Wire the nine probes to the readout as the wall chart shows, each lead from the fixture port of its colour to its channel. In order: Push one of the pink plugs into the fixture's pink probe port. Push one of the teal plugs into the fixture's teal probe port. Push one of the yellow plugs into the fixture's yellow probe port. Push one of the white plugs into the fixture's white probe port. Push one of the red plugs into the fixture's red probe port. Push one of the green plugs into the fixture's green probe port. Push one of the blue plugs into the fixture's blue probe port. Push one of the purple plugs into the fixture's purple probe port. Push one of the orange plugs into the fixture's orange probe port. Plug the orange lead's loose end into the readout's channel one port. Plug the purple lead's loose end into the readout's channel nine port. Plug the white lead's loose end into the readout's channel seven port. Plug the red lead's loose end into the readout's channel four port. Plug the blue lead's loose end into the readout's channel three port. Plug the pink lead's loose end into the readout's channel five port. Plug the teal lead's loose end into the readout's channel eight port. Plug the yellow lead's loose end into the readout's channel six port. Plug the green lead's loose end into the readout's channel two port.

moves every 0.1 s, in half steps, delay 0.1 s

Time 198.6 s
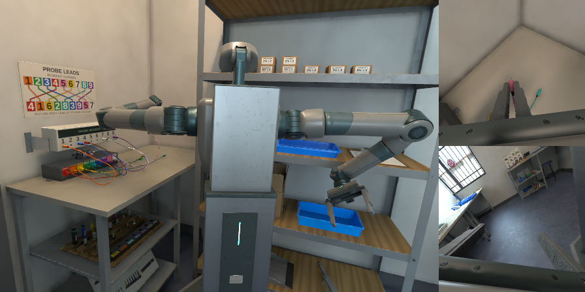C512 R625604445475533409431559541128e680517466 L381563646471579554588500547010e363530538

L456472373498468499500
L456476373498468499500
L454478372496468498500
L454482372496468498500
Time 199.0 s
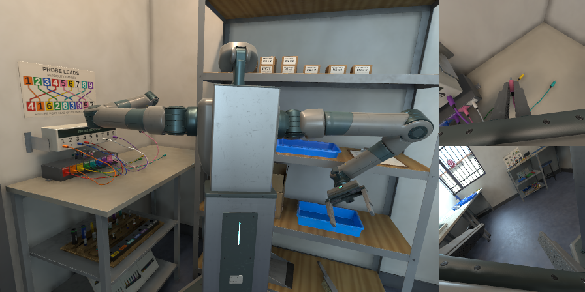C512 R625604445475533409431559541128e680517466 L374558624462579548578499563010e357527524

L454484372496468498500
L456486373498470499500
L456488373498470499500
L457490371498470499500
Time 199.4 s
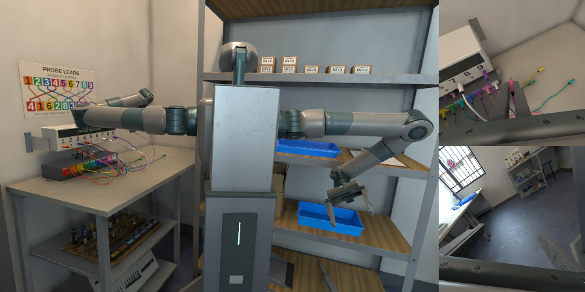C512 R625604445475533409431559541128e680517466 L366555602454579540565499576010e352525509

L457492369496470498500
L459494370496472498500
L458498372497474497500
L450506377499476497500
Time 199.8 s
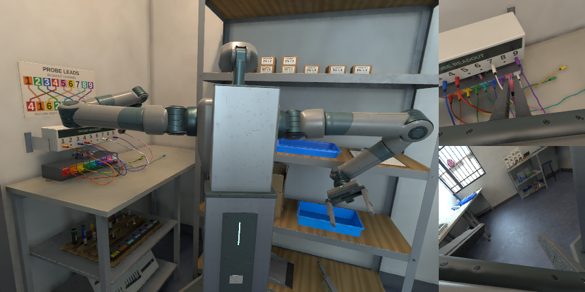C512 R625604445475533409431559541128e680517466 L359554579448580531550500586010e349523492

L437516387498476499500
L422530413498478499500
L412542441498482499500e509490417
L413546474500488500500
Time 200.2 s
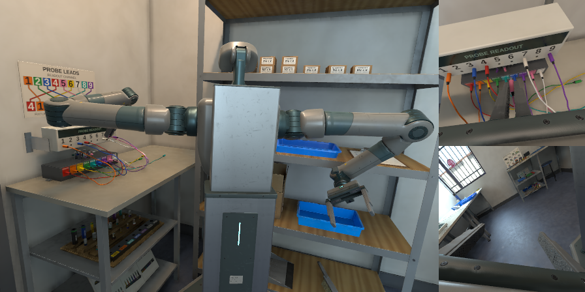C512 R625604445475533409431559541128e680517466 L347558561445581522538500593010e350519472

L425542497500492500500
L453528504
L477512503
hold
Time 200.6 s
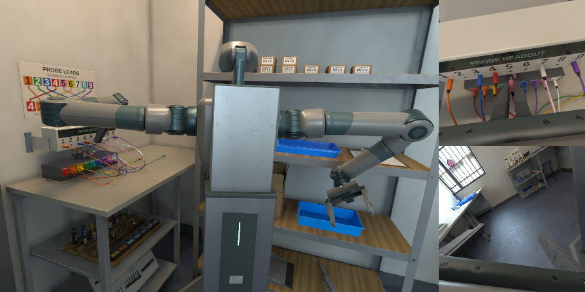C512 R625604445475533409431559541128e680517467 L335565560445581519533500594010e351518465

hold
hold
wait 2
L504498500
hold
